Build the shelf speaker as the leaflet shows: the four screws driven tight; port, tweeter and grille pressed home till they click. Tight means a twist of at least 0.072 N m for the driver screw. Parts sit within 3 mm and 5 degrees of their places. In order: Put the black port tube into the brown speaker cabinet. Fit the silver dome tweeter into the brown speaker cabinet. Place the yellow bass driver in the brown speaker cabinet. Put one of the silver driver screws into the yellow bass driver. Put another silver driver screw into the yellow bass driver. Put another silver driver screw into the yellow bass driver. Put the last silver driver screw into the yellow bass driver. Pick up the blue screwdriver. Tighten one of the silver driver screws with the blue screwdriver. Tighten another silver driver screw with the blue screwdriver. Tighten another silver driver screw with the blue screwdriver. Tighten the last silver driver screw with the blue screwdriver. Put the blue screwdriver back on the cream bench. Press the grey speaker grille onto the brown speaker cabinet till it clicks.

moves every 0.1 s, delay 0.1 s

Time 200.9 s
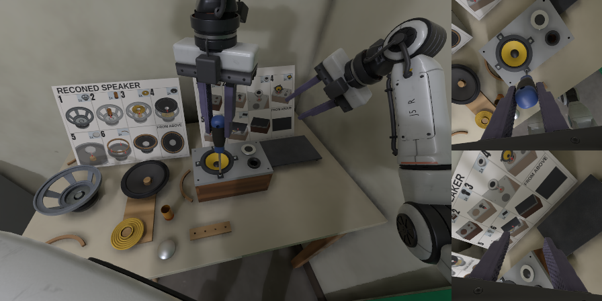C545 R551577366462577551562562451056e580571273 L496567325500600501591500459033e423500307 E518546

L500502501500553500500e499511506
L500502500500554500500
L500502500500554500500
L499502501500554500500e499510505
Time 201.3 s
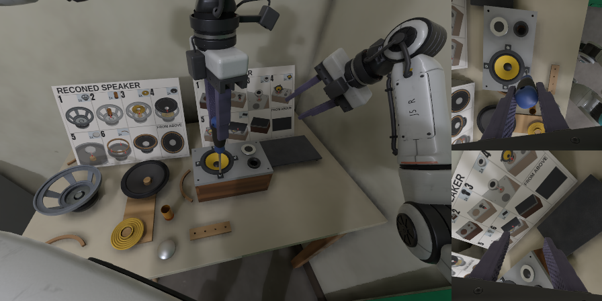C545 R551577366462577551562562451056e580571273 L496567325500600501534500406033e422505310 E518546

L499502501500554500500
L500502500500553500500
L500502500500553500500
L500502501500554500500e500509504
